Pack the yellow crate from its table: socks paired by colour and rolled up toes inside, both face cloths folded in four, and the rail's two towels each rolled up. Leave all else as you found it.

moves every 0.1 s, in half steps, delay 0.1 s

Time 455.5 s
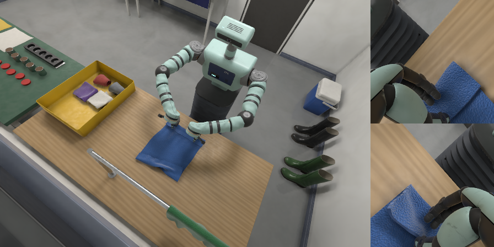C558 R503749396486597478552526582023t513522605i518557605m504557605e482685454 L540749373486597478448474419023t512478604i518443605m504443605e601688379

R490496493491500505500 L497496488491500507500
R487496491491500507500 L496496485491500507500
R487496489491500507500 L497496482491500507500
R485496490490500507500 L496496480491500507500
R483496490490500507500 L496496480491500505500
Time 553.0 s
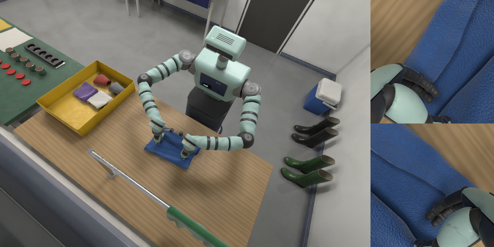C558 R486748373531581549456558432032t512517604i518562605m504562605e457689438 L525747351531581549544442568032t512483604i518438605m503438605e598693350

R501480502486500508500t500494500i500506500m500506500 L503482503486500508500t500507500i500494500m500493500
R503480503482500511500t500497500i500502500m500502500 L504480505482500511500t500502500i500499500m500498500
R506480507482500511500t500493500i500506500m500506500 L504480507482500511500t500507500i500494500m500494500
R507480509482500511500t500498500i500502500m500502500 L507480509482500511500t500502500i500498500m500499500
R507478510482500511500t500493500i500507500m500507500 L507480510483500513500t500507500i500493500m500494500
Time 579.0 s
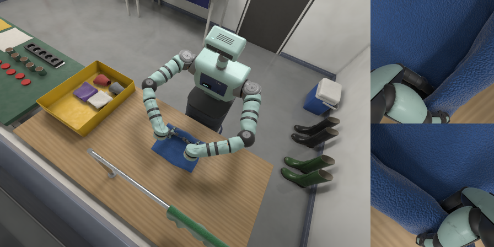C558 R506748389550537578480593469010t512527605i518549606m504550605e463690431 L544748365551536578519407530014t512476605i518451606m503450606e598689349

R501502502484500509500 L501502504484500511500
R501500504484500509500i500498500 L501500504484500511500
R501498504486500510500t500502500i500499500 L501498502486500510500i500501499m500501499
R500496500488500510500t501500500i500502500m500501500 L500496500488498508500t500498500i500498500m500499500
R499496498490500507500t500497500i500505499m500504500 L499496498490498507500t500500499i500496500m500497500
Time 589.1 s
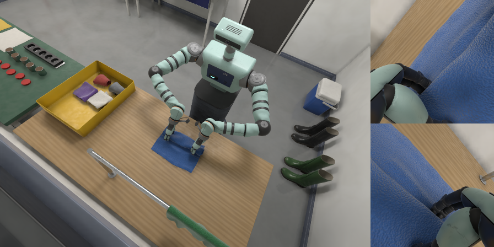C558 R499752379503600505446506416035t513517604i518564605m504567605e471693460 L539752358503600505554494584041t513487604i518435605m503433605e624692369

Rt501514497i500491499m500493499 Lt501483497i500511498m500506499
Rt501511497i500492498m500493499 Lt501485497i500510498m500507499
Rt501509498i500492498m500493499 Lt501489497i500508498m500506499
R501496502502500499500t500506499i500494499 Lt500492498i500507499m500506499
Rt500504500i500497500m500497500 Lt500495499i500505500m500504500
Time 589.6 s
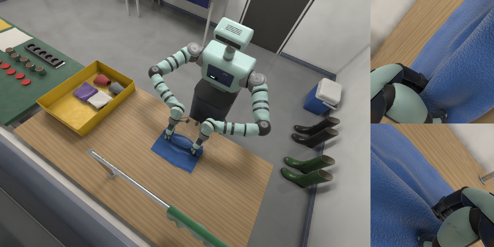C558 R499752379503600505446506416016t513528602i518555604m504559604e471693459 L539752358503600505554494584017t514472602i518445604m503441604e624692369

Rt500501500i500498500 Lt500498500i500504500
Rt500500501i500499500 Lt500499501i500502500
R501498502t500499500m500498500 Lt499500501m500502500
Rt500499500i500500501 Lt499500500i500501500
Rt500499500 Lt499500500
Rm500499500 L500496500m500501500
Rt500498501i500501500m500500501 Lt500501500i499500500
R501496502t500497501 L501494502502500499500t500502500i500499500m500500501
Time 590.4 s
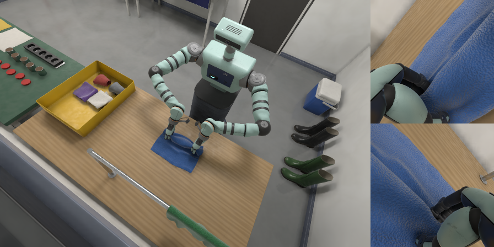C558 R499752379503600506446506416021t513524604i518557605m504558605e471693459 L539752358503600505554494584021t513477604i518444605m503443605e624692369

R501494504t500497501i500501500 L503492503t500503500i500498500
R503492503 L503492503501500498500
R503490503501500498500 L501490504
R504486505503500497500 L501486504503500497500m500500499
R504482507505500496500 L504482505505500496500t500499500m500502499
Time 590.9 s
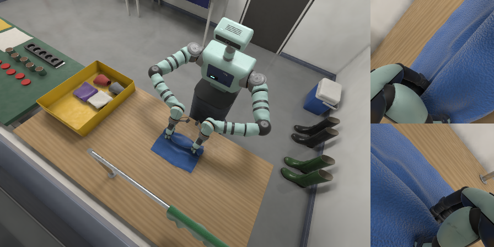C558 R499750379505600507446508416024t513521605i518558605m504558606e471692460 L539750359505600507553491584025t513480604i518442605m503442606e624691369

R507480509505500496500t500501500i500499500 L507478509505500496500t500494499i500503499m500503499
R507478510507500496500 L508476512505500496500t500490498i500506499m500504499
R508478512507500496500m500499500 L508478514507500496500t501487497i500508498m500505499
R508480514505500496500 L508480512507500496500t501490498
R508484514505500496500 L510484512507500496500t500494499i500504499
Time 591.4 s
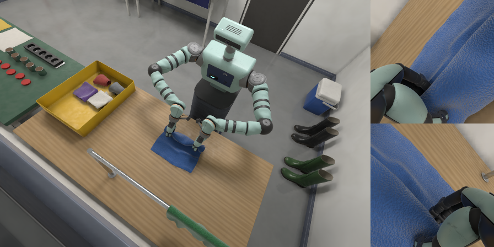C558 R501746382508599512447515417023t513521605i518557605m504557606e470688460 L541745361508599513553484583015t514473603i518446604m503445605e624687369

R509488516507500496500 L511488516507500496500t500497500i500503500
R512492520507500496500 L511492518505500495500t499499500i500502500m500502500
R514494521507500496500 L512494520505500495500t499499500i500501500
R515494523507500494500 L512494521507500496500t499499500
R515494525505500496500 L514494521507500496500t499499500
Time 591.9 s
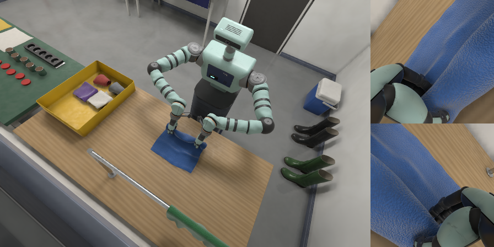C558 R504744387512597519448522418023t513522605i518557605m504557606e469686461 L544744366512597519552477582018t514476604i518445605m503446605e625685368

R515494525505500496500 L515494523505500496500t499499500i500501500
R515496525507500496500 L514496521505500496500
R514498521505500496500 L511498518505500496500t499499500
R514500519 L511500516
R511504518 L511504516i500501500
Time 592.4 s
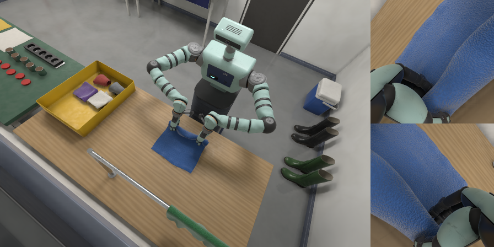C558 R508744393515596522448527419023t513522605i518557605m504557606e468685462 L547744371515596523552472581019t513477605i518445605m503446605e626683368

R511508518 L509508516
R509510516 L508510514
R508510514 L508510512
R508510514 L508510512
R508508512 L508508512
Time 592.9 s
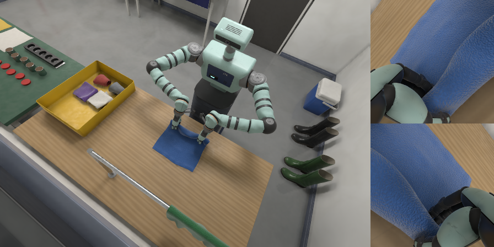C558 R510747397515596523448527419023t513522605i518557605m504557606e468686463 L549747375515596523551472581020t513478605i518445605m503446605e628685368

R507508510498500501500 L507508510499500502500
R507508510495500504500 L507508509495500504500
R507508510495500504500 L507508509495500504500
R505506509495500504500 L505506509495500504500
R504506507 L504504507
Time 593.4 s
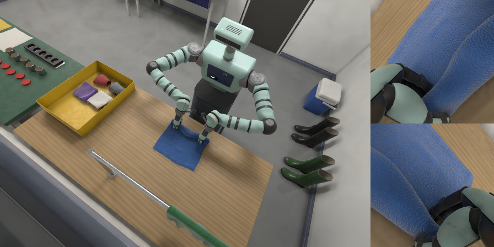C558 R512750399512597519448523418022t513522605i518557605m504557606e467688464 L551750376512597520552477582020t513478605i518445605m503446605e629687368

R501504504497500503500 L504504505496500501500
R501502504m499500500 L503502503
Rm499500500
Rm499501500 L501498502
hold
Rm500501500
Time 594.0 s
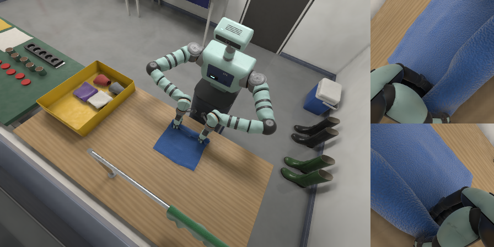C558 R512751400511598517448521417022t513522605i518557605m503557605e467689464 L551751377512598518552478582020t513478605i518445605m503446605e629688368

Rt500499500i500501500m500502500 L501496502499500502500
R502498501498500501500 Lt500499500i500499500m500499500
Rt500497500i500504500m500504500 L501496502498500501500t500501500i500498500m500497500
R501498502498500501500m500504500 L501496504498500501500t500503500i500496500m500494500
R501496502t500498500i500505500m500505500 L501496504497502503500t500502500i500498500m500496500
R501494502497500503500t500497500i500505500m501506500 L501494502t500505499i500495500m500495500
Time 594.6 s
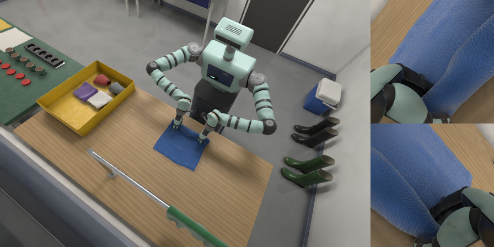C558 R512751400511598516447519417028t513519605i518559605m503560605e467689464 L551751377511598517553480583025t513480605i518442605m503442605e630688368

R501494502i500505500 L501492502497500503500t500502499i500498500m500498500
R501490502496502501500i500502500m501504500 L501490502495500504500t500503500i500497500m500497500
R501484502496502501500i500499500 L501486502t500502500i500498500
R500476500497500503500m500499501 L498476501496500501500
R500470500495500504500m499498501 L498470501495500504500
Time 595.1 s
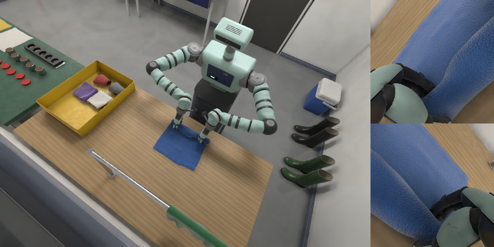C558 R512749399509599513446516417035t513517605i518563605m504565605e467687464 L551749377508599513554484583033t513484605i518438606m503438605e630686368

R499466498495500504500 L500466500
R499466498497500503500 L499466496497500503500
R499472496497500503500m500499500 L497472497495500504500
R496478493497500503500 L496478493
R489484484497500503500 L489484484496500501500
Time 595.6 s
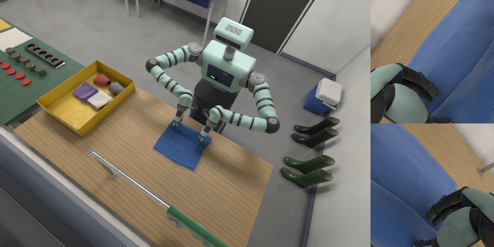C558 R511741398506599509446511416034t513516605i518563605m503563606e467683464 L550741376505599509554490583034t513484604i518437606m503438605e631683368

R483490476496500501500 L483490476496500501500
R473494464496500501500 L475492463497500503500
R467494451497500503500 L468492453495500504500
R463492444495500504500 L463494444
R462492440 L460494441497500503500
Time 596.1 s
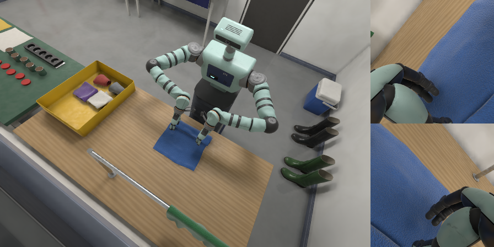C558 R504740387504600507446508416034t513516605i518563605m503563606e468684462 L543739365504600506554493584034t513484604i518437606m503438605e627684368

R461494442495500504500 L460494441495500504500
R464496446 L464496446495500504500
R468496453494500502500 L470496452495500504500
R472500460494500502500 L474498460
R478504465 L476502465497500503500e472506504
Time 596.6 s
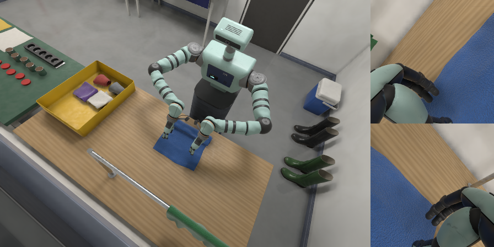C558 R494739372503600503446504416034t513516605i518563605m503563606e472687457 L534739350502600503554496584034t513484604i518437606m503438605e620686369

R478508467497500503500 L478508467497500503500
R481514470 L479512471497500503500
R482516472497500503500 L482518474497500503500
R485518477496500501500 L485518477
R489516482496500501500 L486516481496500501500
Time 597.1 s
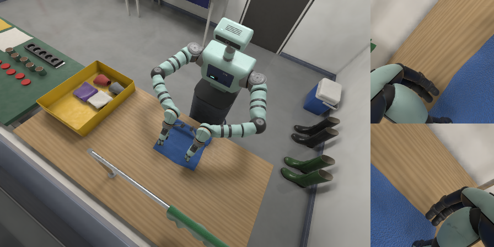C558 R489743363501600502446502416034t513516605i518563605m503563606e477691453 L528743341501600501554499584034t513484604i518437606m503438605e614690370

R490514488 L490512486
R493510491 L496508493
R497502497498500501500 L499504498499500502500
hold
hold
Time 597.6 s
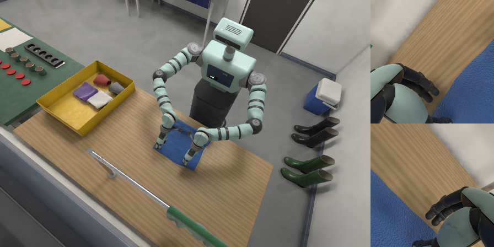C558 R487747360501600500446500416034t513516605i518563605m503563606e478693451 L526746337500600500554500584034t513484604i518437606m503438605e612692371

hold
hold
hold
L501494504
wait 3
R501502502t500499500 L501502502
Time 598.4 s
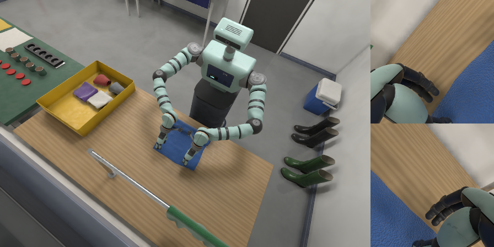C558 R487746360500600500446500416034t513516605i518563605m503563606e478693451 L526746338499600500554501584034t513484604i518437606m503438605e612692371

R500508500i500501500m500501500 L500508500t500501500i500499500m500499500
R500514500 L500514500500498500500
R500516500499500502500t500498500i500502500e509506493 L500518500i500499500m500498500
R499518498i500501500m500501500 L499520498t500501500i500499500
R498516499i500501500 L499520498499500498500t500501500
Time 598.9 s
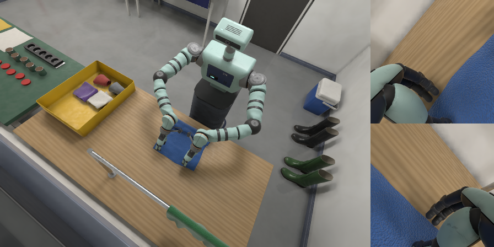C558 R486751359500600500446499416037t512515605i518564605m503564606e479694451 L525751337500600500554500584037t512485604i518436606m503436606e611694371

R498512501 L500516500
R498508501 L501508502
R501504502 L501502502
hold
hold
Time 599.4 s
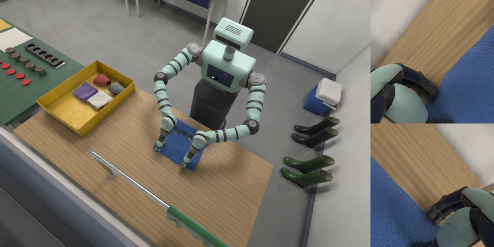C558 R486754358499600500446499416038t512514605i518564605m503564606e480696450 L525754336500600500554500584038t512486604i518436606m503436605e610696372

hold
R501498502
R501500502 L501500502
R501502502 L501502502
R501502504 L502502501
R501504504t500503500i500499500m500499500 L502504501t500497500i500502500m500501500
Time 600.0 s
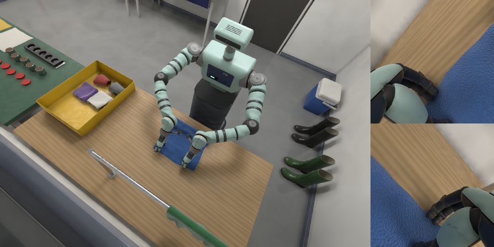C558 R486754358499600499446499416038t512514605i518564605m503564606e480696450 L525754336500600500554500584038t512486604i518436606m503435605e610696372

Rt501508499i500496500m500497500 Lt501491499i500506499m500503499
Rt501512498i500493499m500495499 Lt501486498i499510499m500505499
Rt501513497i500492499m500495499 L501502502t501485497i499510498m500506499
R500504500t500508498m500496499 L501502502t501491498i500506499
Rt500502500i500498500m500498500 Lt500498500m500503500
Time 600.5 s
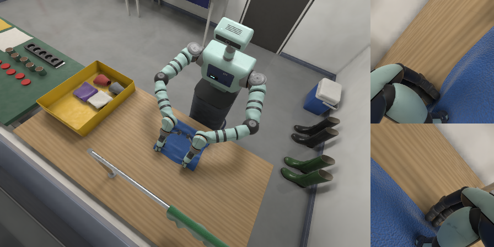C558 R486755358499600499446499416020t513526603i518557604m503559604e480697450 L525755336500600500554500584016t513472602i517446604m503441604e610696372

Rt500498501 L502502501t500502501i500500501
R503504503i500501500 Lt500504501i500499501
Rt500497501 Lm500500501
R501502504t500496501i500501501m500500501 Lt500505501i500497501
Ri500502501m500501501 Li500498501m500498501
Rt500502500i500498500m500499500 L502504501t500498500i500501500m501500500
R501504502t501510498i500494498m500497499 Lt500495499i500503499m500501500
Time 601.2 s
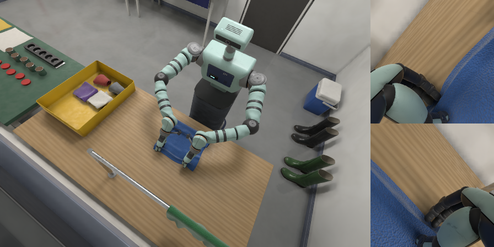C558 R486755358499600499446499416021t513525603i518558605m503559605e480697450 L525755337500600499554500584019t513475603i518446605m503442605e610697372

Rt501513497i500491498m500495499
Rt501512496 Lt500492498i500505499m500503500
Ri500494499m500497500 L501502502t501489497i500507498m500504499
Rt500506498i499495499m500497500
R501504504 Lt501493498i500505499m500503500
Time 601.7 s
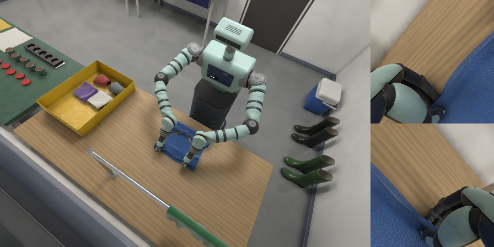C558 R486755358499600499446499416004t514535601i517552604m504553603e480697450 L525755336500600500554500584006t514466602i518451603m503446603e610697372

Rt500504499
R501504504t500503499i500496499 L502502501t500496499
Rt501505499i500494499m500498500 Lt500493498i499506499m500503500
Rt501506498i500493498 Lt501492497i499506498
Rm500497500 Lt501491497i499507498m500503499
Rt501507498i500493498 Lm500503499
Li500507498
Lt501490497
R501504504t500508497i500492498m500497499 Lm500503500
Li500508497
R501504502m500496499 Lt501490496
Ri499491497 Lt501489496i500509497m500503499
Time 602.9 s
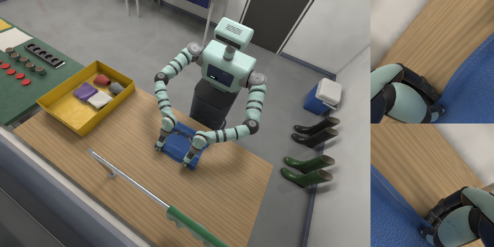C558 R486755358499600499446499416002t514536602i517551605m503551604e480697450 L525755336500600500554500584003t514466603i518452604m503449604e610697372

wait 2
R501500504 L501500502m500503499
R501496502500498500500t501509497 L501496502498500501500i499509497
R498492501498498501500 L500492500499500502500
R498488501 L499490498497500503500m501504499
R498484499497500503500m500496499 L499486496495500504500t501488495
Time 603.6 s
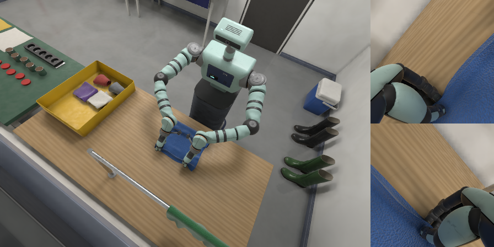C558 R485754358499600498447498415002t513536602i517550605m503550604e480696450 L525754336499600498554502584003t514466603i518452605m503450604e610696372

R496482495493500506500i500491497 L496484495493500504500
R490484488491500507500t501509496 L490484488491500507500
R486486481491500507500 L486484479491500507500
R482486474489500505500t501510496 L482486472491500507500i499509496
R479486471489500505500 L478486467490500507500
